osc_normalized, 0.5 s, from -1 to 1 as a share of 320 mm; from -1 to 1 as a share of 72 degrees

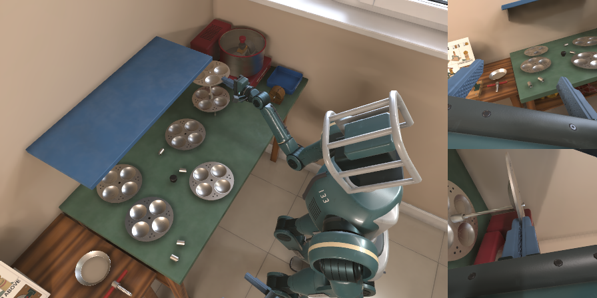R 570 -528 205, 89 -46 -5, 5 -3 100, 2. L 312 345 244, 90 -43 -7, -41 -80 -44, 110. Base. Camera 286 592 1242, 15 -58 -80, -97 -25 0

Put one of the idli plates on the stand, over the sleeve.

[0.001, -0.004, -0.234, -0.005, 0.001, 0.000, 1.00, 0.000, 0.000, 0.000, 0.000, 0.000, 0.000, -1.00, 0.000, 0.000, 0.000]
